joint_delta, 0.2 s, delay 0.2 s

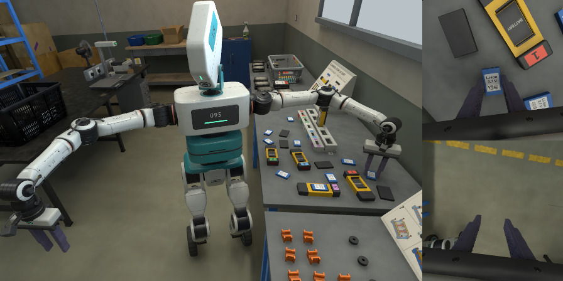R joints 109 64 -119 51 -76 86 -1, 479 -612 920, 0 0 -100, -26 -96 0, 51. L joints 72 92 -84 64 -84 79 -66, 313 706 837, 0 0 -100, -61 -79 0, 37. Torso joints 327. Base. Camera 1026 -138 1595, -84 11 -53, 16 98 -6

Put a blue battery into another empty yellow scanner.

L515507525511483536507463 B500500500
